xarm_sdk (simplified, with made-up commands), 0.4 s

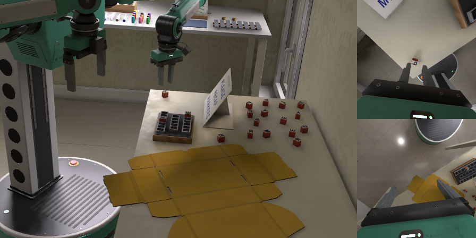R 459 -351 275, 0 0 -100, 0 100 0, 110. L 403 174 70, -1 0 -100, -41 -91 0, 31. Base. Camera 1163 -1230 754, -39 79 -47, 88 47 6
right.set_servo_cartesian([458.9, -351.0, 274.6, 179.9, -0.1, 180.0])
right.set_gripper_position(850)
left.set_servo_cartesian([403.0, 173.8, 69.6, -179.9, 0.5, -24.2])
left.set_gripper_position(238)
base.move(0.0, 0.0, 0.0)

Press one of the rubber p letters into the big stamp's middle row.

right.set_servo_cartesian([459.0, -351.0, 274.4, 179.9, -0.2, 180.0])
left.set_servo_cartesian([398.8, 181.5, 53.6, -180.0, 0.5, -30.5])
